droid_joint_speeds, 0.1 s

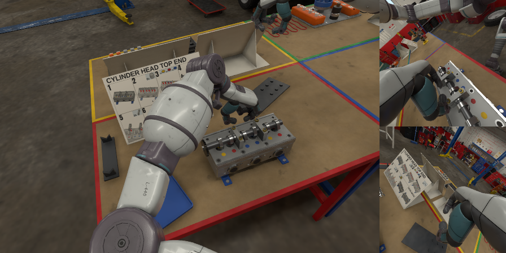R joints 151 51 -88 92 89 -81 31, 797 -258 364, 0 0 -100, 98 20 -1, 13, tips 24 35 134, 26 82 135, 9 55 92. L joints 132 38 -83 100 125 -76 -52, 658 13 184, 6 0 -100, 40 92 3, 11, tips 24 -36 133, 26 -81 135, 9 -54 93. Torso joints 330. Base. Camera 303 428 752, 58 -35 -73, -59 -80 -9

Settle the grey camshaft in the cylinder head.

[0.00, 0.00, 0.00, 0.00, 0.00, 0.00, 0.00, 0.89, 0.000, 0.000, 0.000, 0.000, 0.000, 0.000, 0.000, 0.000, 0.000, 0.10, 0.11, -0.10, 0.21, -0.25, 0.36, 0.73, 0.91, 0.000, 0.000, 0.000, 0.000, 0.000, 0.000, 0.000, 0.000, 0.000, 0.002, 0.000, 0.000, 0.00]
